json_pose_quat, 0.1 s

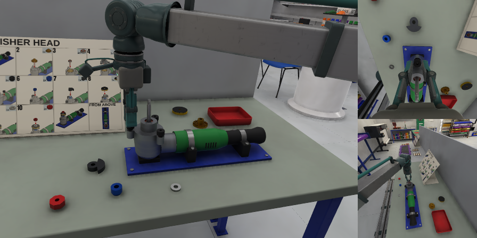R 808 -562 131, 0 0 -100, 7 -100 0, 23. Base. Camera 846 -4 403, -25 -86 -44, -97 25 7
{"arm": {"position": [0.808, -0.562, 0.131], "rotation": [0.001, -0.999, -0.037, 0.000], "gripper": 0.023}, "base": [0.000, 0.000, 0.000]}

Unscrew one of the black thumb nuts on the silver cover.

{"arm": {"position": [0.808, -0.562, 0.140], "rotation": [0.001, -0.956, 0.295, 0.000]}}
